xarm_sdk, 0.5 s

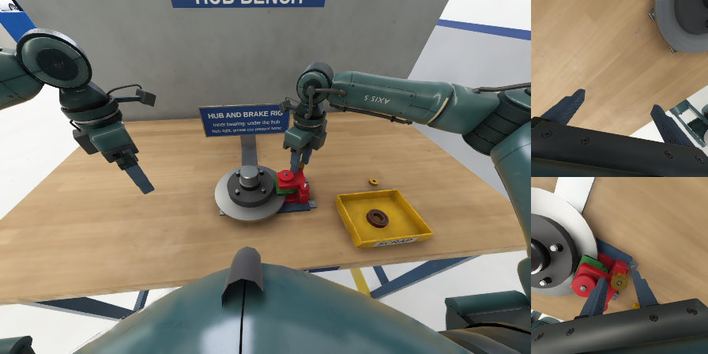R 466 -135 84, 1 0 -100, 67 -74 1, 41. L 410 245 142, 0 0 -100, -81 -58 0, 110. Base. Head -5 46. Camera 109 -7 412, 69 -6 -72, -9 -100 0
right.set_servo_cartesian([465.6, -134.6, 84.4, 179.7, -0.3, 42.2])
right.set_gripper_position(319)
left.set_servo_cartesian([410.3, 245.4, 142.1, 179.8, 0.1, -54.3])
left.set_gripper_position(847)
base.move(0.0, 0.0, 0.0)
head.move(-5.1, 46.0)

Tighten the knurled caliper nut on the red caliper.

right.set_servo_cartesian([465.8, -134.3, 84.7, 179.6, 0.1, 105.7])
left.set_servo_cartesian([410.3, 245.5, 141.9, 179.8, 0.1, -54.3])
base.move(0.0, -0.2, 0.0)
